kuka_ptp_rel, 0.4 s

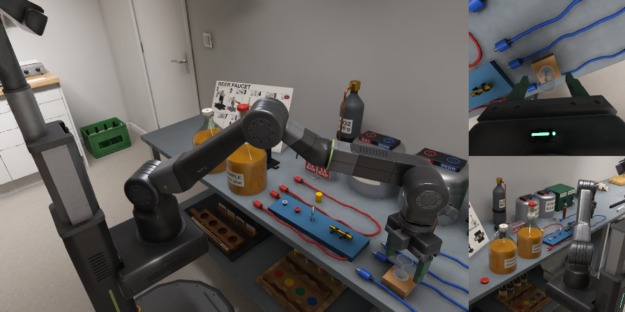R joints 53 65 34 0 81 -36, 437 -616 80, 0 0 -100, -29 -96 0, 76. Torso joints 402. Base. Camera -176 -815 714, 49 72 -49, 80 -60 -7

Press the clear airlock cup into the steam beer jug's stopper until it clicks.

PTP_REL {A1 0.01, A2 0.31, A3 0.15, A4 0.00, A5 -0.41, A6 0.24}
